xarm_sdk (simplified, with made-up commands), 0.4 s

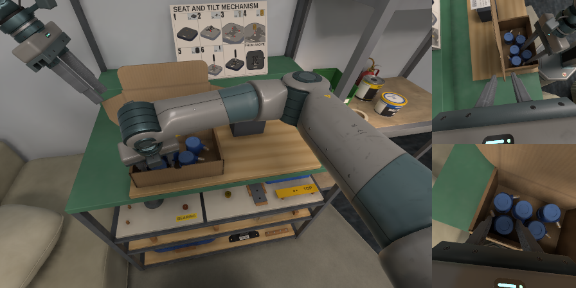R 515 159 70, 38 14 -92, 35 -94 0, 65. L 617 292 252, 6 -42 -91, -99 -14 0, 39. Base. Camera 136 -1 549, 69 -3 -73, -5 -100 0
right.set_servo_cartesian([515.0, 158.6, 69.5, 180.0, -23.7, 20.4])
right.set_gripper_position(434)
left.set_servo_cartesian([617.3, 291.6, 251.6, -179.9, -25.1, -82.2])
left.set_gripper_position(258)
base.move(0.0, 0.0, 0.0)

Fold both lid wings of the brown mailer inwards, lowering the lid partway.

right.set_servo_cartesian([515.0, 156.6, 91.5, 179.9, -23.4, 21.0])
left.set_servo_cartesian([617.4, 291.9, 251.4, -179.9, -25.1, -82.2])
